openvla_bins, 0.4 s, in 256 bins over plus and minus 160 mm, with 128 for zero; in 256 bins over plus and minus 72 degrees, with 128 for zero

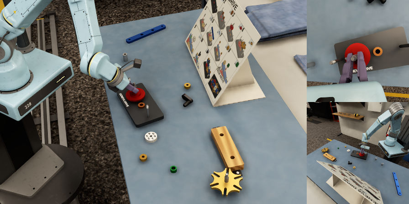R -67 -45 1579, 64 41 65, 35 60 -72, 11. Camera 1064, -7 -75 -66

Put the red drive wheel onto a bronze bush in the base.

128 129 129 128 128 128 105
